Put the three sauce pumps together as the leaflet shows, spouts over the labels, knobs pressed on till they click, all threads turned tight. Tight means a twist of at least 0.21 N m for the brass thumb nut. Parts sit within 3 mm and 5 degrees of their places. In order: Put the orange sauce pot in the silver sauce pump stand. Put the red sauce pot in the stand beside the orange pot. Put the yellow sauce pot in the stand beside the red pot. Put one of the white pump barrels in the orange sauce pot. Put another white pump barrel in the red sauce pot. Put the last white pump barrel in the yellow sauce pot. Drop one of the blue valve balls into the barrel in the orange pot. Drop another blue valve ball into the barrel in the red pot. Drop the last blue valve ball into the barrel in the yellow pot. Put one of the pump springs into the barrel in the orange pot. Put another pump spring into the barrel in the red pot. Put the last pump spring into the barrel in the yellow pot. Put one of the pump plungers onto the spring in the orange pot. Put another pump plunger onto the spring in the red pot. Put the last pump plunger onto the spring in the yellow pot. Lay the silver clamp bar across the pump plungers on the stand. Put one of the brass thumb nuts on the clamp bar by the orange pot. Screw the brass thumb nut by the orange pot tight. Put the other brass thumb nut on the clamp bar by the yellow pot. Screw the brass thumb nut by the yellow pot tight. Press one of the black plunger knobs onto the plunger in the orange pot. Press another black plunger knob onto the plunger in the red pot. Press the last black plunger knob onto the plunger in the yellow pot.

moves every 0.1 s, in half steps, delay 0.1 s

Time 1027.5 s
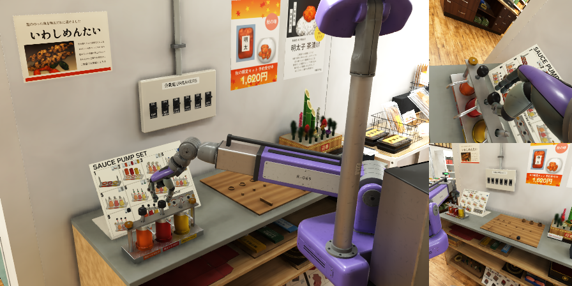C521 R453683594500600501403500525030t513524622i524568623m507570622r493529565l483531557e505635583

R502496500r499502509l500499508
Rl500501506
Rl500501506
R506488504r500501503l500502504
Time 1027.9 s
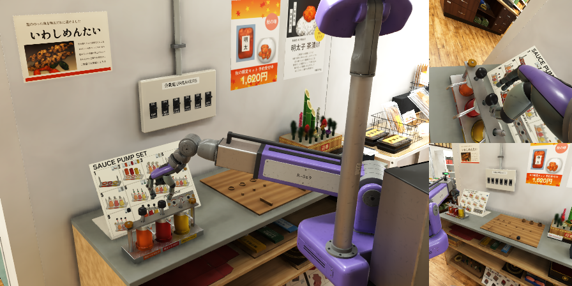C521 R453681594500600501403500525043t514518622i524577623m507577622r491530574l482531565e505633583

R512468509500502500500
R529450526500506500500l500501502
R549444547500510500500
R568452566498514500500
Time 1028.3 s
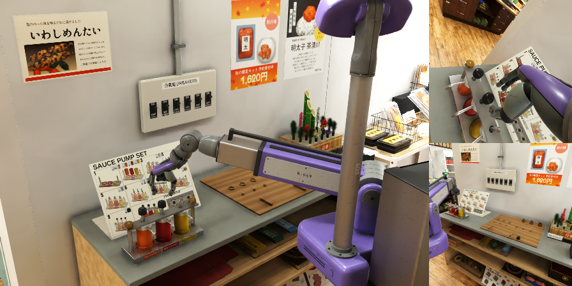C521 R455676596500600501404500527044t515517622i524577623m507577622r491531578l482532570e507629584

R580462577498516500500
R585474579500518500500
R587482583502518500500
R587490583500518498500
